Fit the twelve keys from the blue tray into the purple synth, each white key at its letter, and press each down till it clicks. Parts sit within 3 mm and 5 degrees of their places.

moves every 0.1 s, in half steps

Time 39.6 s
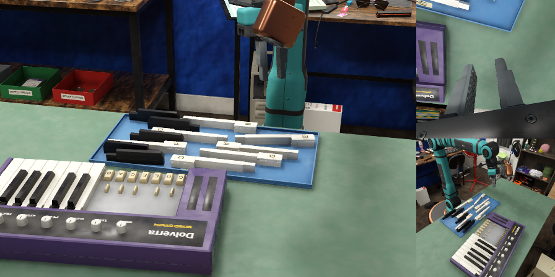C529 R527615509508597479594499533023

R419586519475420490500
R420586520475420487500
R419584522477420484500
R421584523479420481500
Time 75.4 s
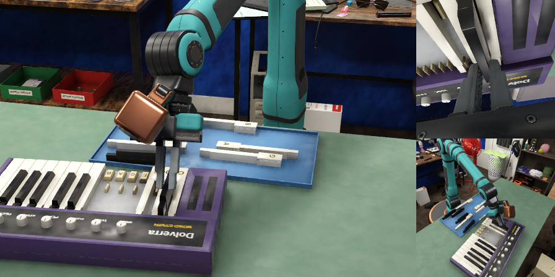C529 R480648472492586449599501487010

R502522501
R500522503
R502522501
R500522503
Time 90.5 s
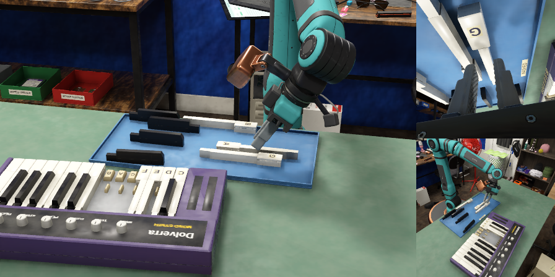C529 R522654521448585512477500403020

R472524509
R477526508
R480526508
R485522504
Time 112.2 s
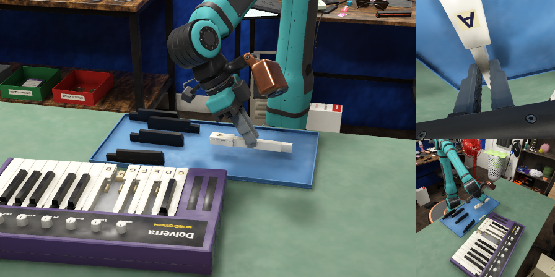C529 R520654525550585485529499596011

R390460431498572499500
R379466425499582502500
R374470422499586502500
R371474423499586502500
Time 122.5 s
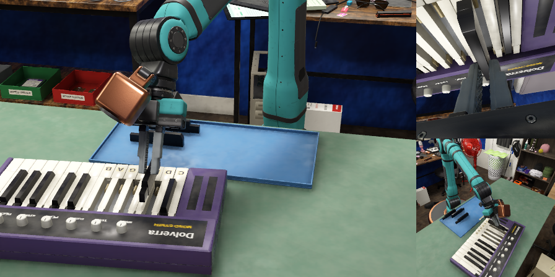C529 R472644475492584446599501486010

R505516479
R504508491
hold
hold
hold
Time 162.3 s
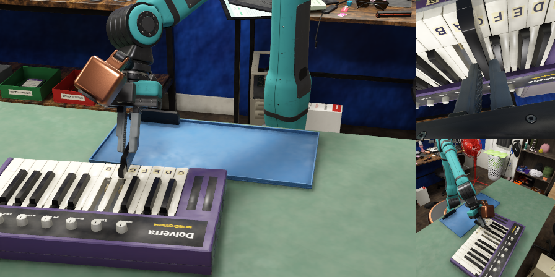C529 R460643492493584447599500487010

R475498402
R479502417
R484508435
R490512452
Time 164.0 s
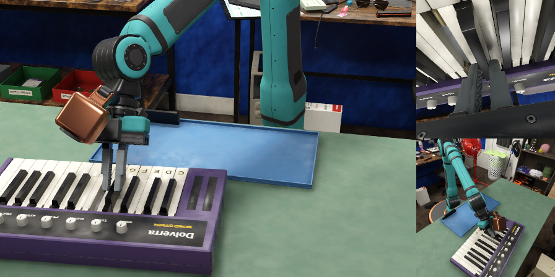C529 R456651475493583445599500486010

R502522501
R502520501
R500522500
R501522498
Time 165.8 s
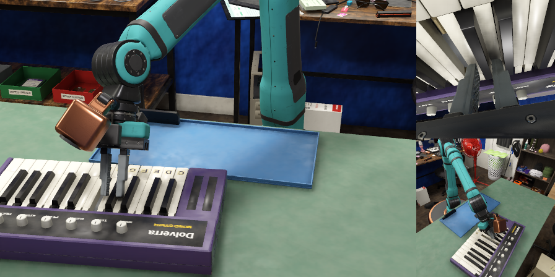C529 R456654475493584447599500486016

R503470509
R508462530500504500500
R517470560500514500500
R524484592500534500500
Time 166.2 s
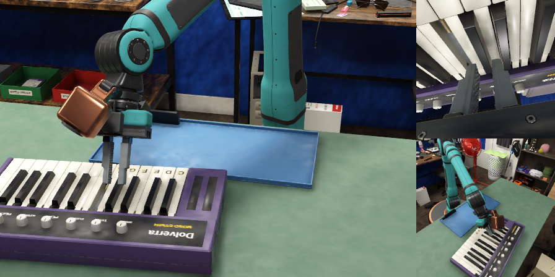C529 R457649480491584447598500483016

R529494620500556500500
R532498637500576500505
R532500644500586500500
R532500647502590501500
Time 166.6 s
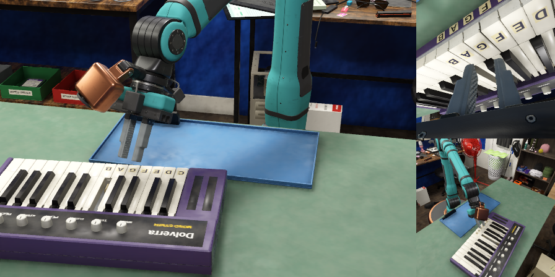C529 R462649501472584455584499445021

R533502649502590501500
R533502652502592501500
R534502655502594501500
R535502656502594501500
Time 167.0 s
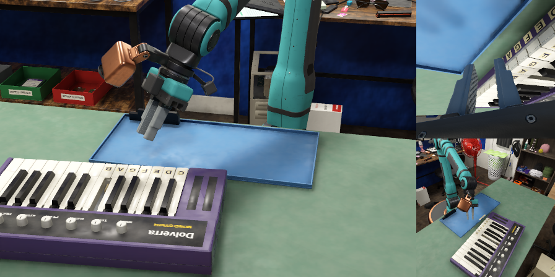C529 R466650522455585471552498415021

R537504657503594500500
R536504654503592500500
R534504648503588500500
R530506633504574501500
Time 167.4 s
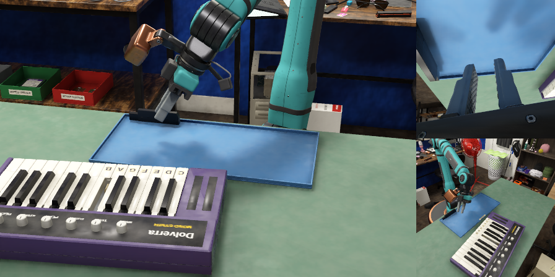C529 R472651550447585499498498400021

R525506615504556501500
R518508593503536500500
R511508571503520500500
R507510549
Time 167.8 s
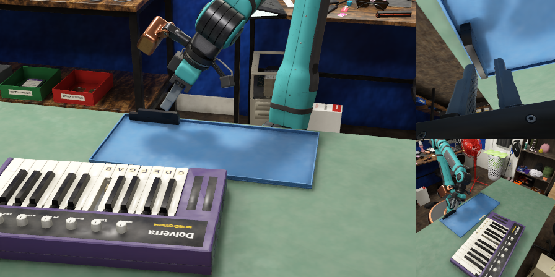C529 R475652564448585511478499403021

hold
R501502513
hold
R500498503
hold
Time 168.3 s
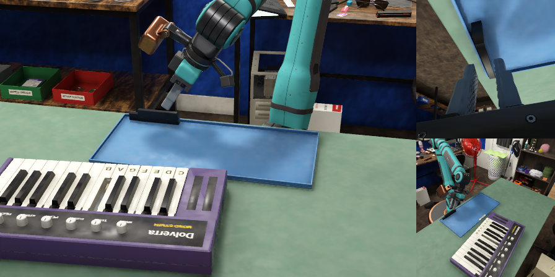C529 R475653567448585512477500403021

R499498502
R488502504
R473504508498498499500
R460510511
R452512513
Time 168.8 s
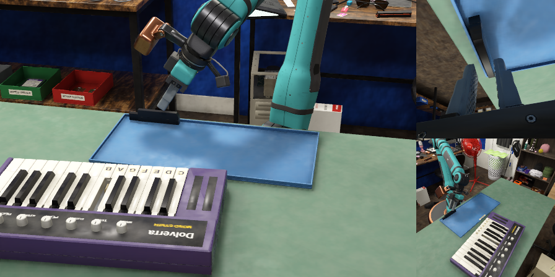C529 R473653567449585512477500403021

R460516511
R473516508
R485514504
R491512503
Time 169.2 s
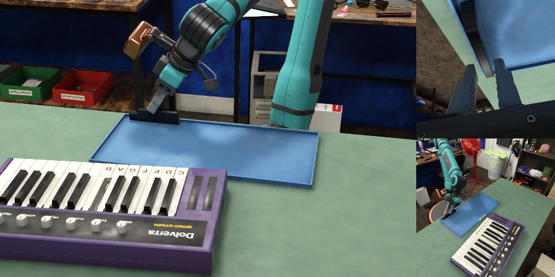C529 R466657569449585511478500402021

hold
R498504503500500500479
hold
R500500503
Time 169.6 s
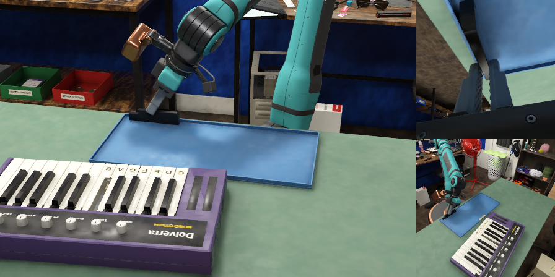C529 R465658569449585511478500402010

hold
R500500500
R499490494
R496480485
R492470465500492500500
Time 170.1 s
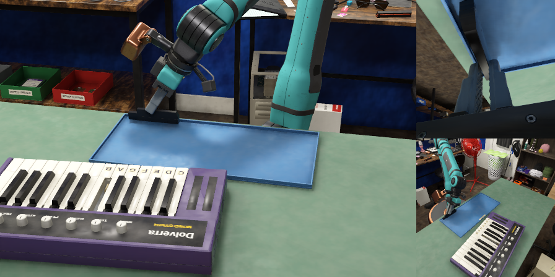C529 R465656567449585511478500402010

R487464445500480500500
R482462417499460502500
R478462395499444502500
R474464377499430502500
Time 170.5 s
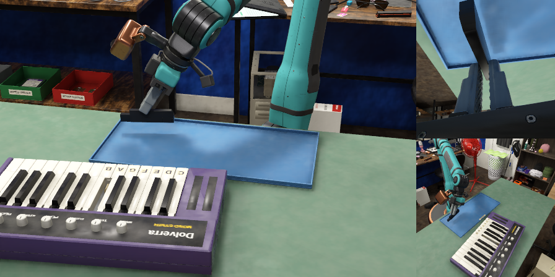C529 R462651554447585501499500400010

R474468365499422502500
R473470360497418500500
R475472358497418500500
R475474358497418500500
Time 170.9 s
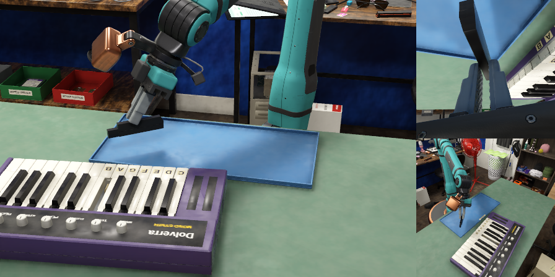C529 R458646531453585478543501410010

R476476359497416500500
R476480359497416500500
R478482360497416500500
R478484360497418500500
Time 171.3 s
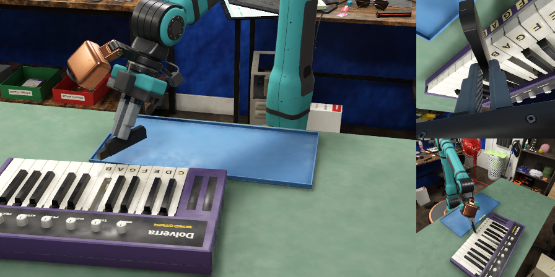C529 R454644509467585459579501438010

R479486361497418500500
R483490371496424499500
R483496384496430499500
R486500400496448499500
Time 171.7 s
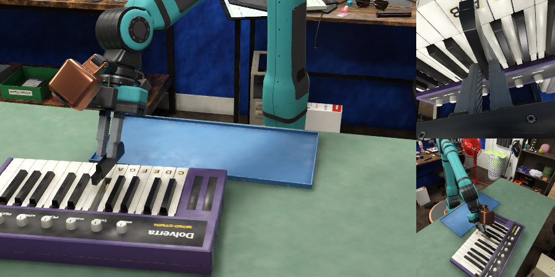C529 R451643488487585449597500475010

R488504416497464500500
R491508435
R493512454
R497510473
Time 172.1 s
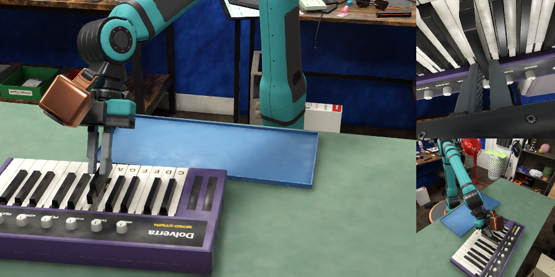C529 R449644477493585447599500487010

hold
hold
hold
R501496506500498500500
R500494507499498502500
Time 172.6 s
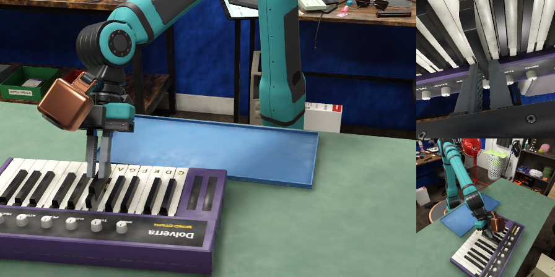C529 R449645476493585447599500487010

R501500506497498500500
R502508504494498501500
R503518500
R501520498
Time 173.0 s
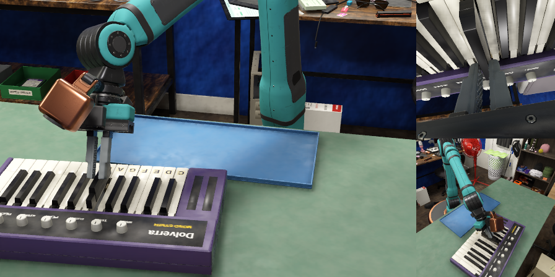C529 R449646477493583445599501488010

R501522498
R502524501
R503524502
R503522502
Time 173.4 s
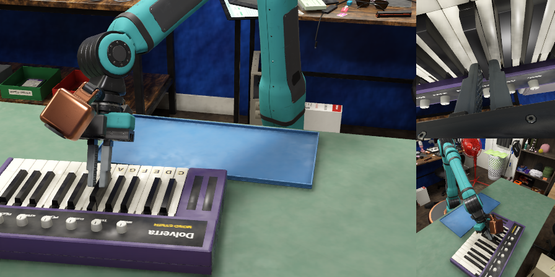C529 R449651477493583445599500488010

R502520501
R502522501
R501524498
R501526498
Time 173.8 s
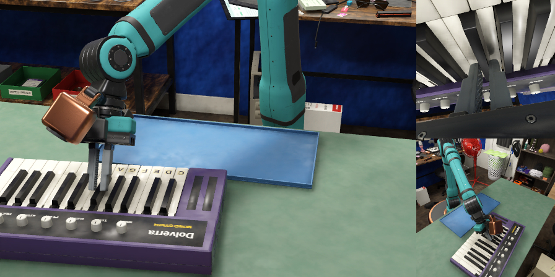C529 R449652477493583444599501488010

hold
hold
R500506503
R500498503506500499500
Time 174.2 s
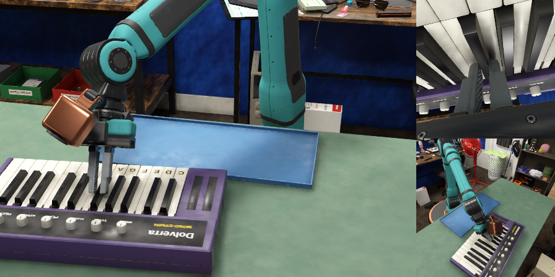C529 R449653477493583444599501488010

R500496503
hold
hold
hold
R500496503502500501510
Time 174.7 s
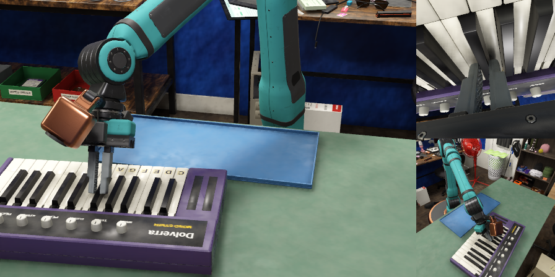C529 R449653476493584446599500488010

R500496503502500501507
hold
hold
R505488503
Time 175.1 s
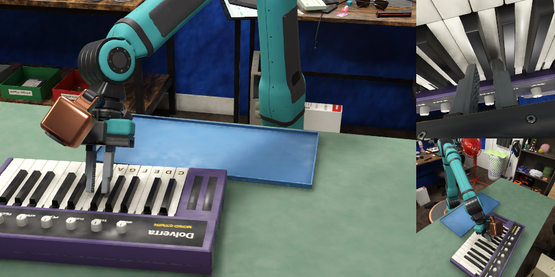C529 R449653477493584446599501488017

R506470509
R514452525
R526438543
R543432561
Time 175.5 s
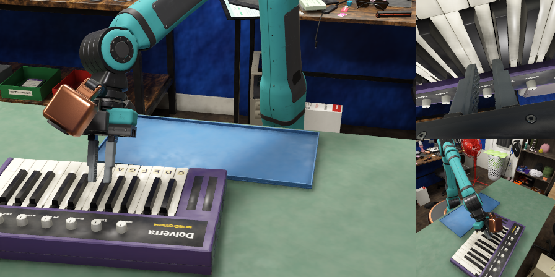C529 R451648480493584446599501488017

R552432573
R555436575500500500540
R551446570500500500540
R545454558500500500540
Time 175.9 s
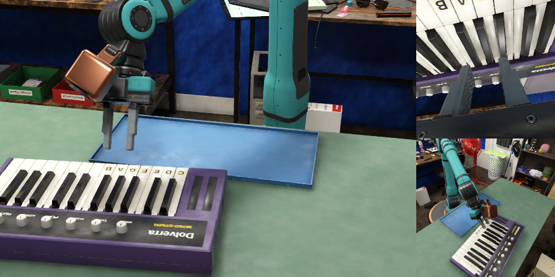C529 R459637491493584446599501488041

R534464546500500500538
R524474532
hold
hold
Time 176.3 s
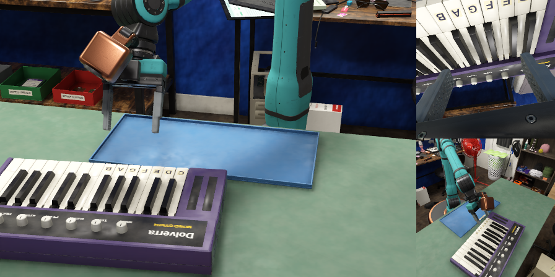C529 R463633497493584446599501488079

hold
hold
hold
hold
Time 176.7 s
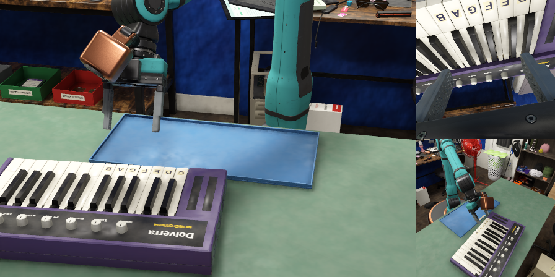C529 R463633497493584446599501488079

hold
hold
hold
hold
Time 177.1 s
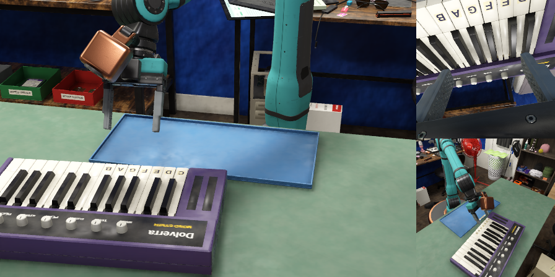C529 R463633497493584446599501488079

done
